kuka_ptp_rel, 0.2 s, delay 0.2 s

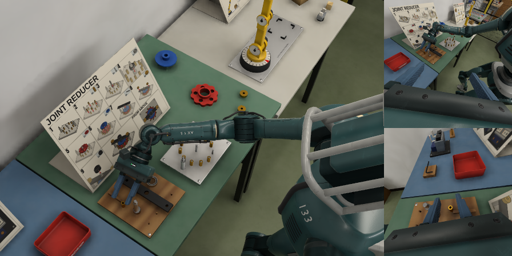R joints 48 16 -40 62 -94 63 -62, 606 -26 67, 20 81 -55, 97 -24 0, 36. L joints 23 60 12 114 -57 93 -42, 368 266 321, 13 -85 -51, -99 -13 -3, 110. Torso joints 381. Base. Camera 303 569 1363, 10 -57 -82, -97 -24 4

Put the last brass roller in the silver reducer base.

R: PTP_REL {A1 -0.84, A2 -0.54, A3 -0.02, A4 -1.94, A5 0.46, A6 -0.81, A7 -2.47}
R: GRIP(24.4)
L: PTP_REL {A1 -0.05, A2 0.00, A3 0.06, A4 0.02, A5 0.01, A6 0.01, A7 0.00}
